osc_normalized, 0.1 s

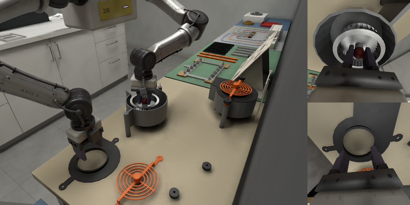R 285 -420 61, -1 -1 -100, 1 100 -1, 60. L 313 -138 107, 0 0 -100, -92 -39 0, 27. Base. Camera 711 -693 535, -45 71 -54, 85 53 -1

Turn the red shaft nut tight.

[0.000, 0.000, 0.000, 0.000, 0.000, 0.000, -0.27, 0.001, 0.000, 0.006, -0.004, -0.001, -0.328, 0.99, 0.000, 0.000, 0.000]
